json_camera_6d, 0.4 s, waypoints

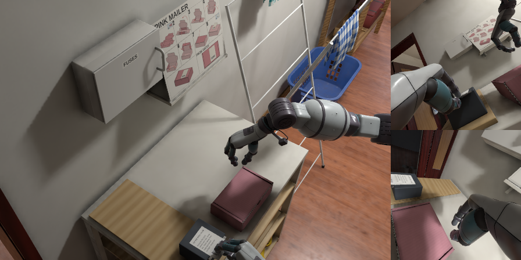R 165 114 1501, -5 73 69, -100 -5 -1, 12, tips 21 42 153, 30 74 155, 6 74 155. L 94 389 1311, -66 6 75, 49 80 36, 1, tips 21 -47 153, 30 -68 155, 6 -69 154. Base. Camera 2094, 0 -69 -73
{"right": {"position": [0.165, 0.114, 1.501], "rotation": [-0.028, 0.686, -0.727, -0.999, -0.053, -0.012], "gripper": 0.012, "thumb": [0.021, 0.042, 0.153], "index": [0.030, 0.074, 0.155], "middle": [0.006, 0.074, 0.155]}, "left": {"position": [0.094, 0.389, 1.311], "rotation": [0.574, -0.603, 0.554, 0.485, 0.796, 0.363], "gripper": 0.001, "thumb": [0.021, -0.047, 0.153], "index": [0.030, -0.068, 0.155], "middle": [0.006, -0.069, 0.154]}, "base": [0.000, 0.000, 0.000]}

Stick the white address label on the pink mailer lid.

{"right": {"position": [0.165, 0.113, 1.500], "rotation": [-0.028, 0.687, -0.726, -0.999, -0.053, -0.012], "gripper": 0.011, "thumb": [0.021, 0.043, 0.153], "index": [0.030, 0.074, 0.155], "middle": [0.006, 0.074, 0.154]}, "left": {"position": [0.102, 0.378, 1.293], "rotation": [0.575, -0.602, 0.554, 0.485, 0.796, 0.362], "gripper": 0.000, "thumb": [0.022, -0.054, 0.151], "index": [0.029, -0.061, 0.153], "middle": [0.006, -0.066, 0.153]}, "base": [0.000, 0.000, 0.000]}
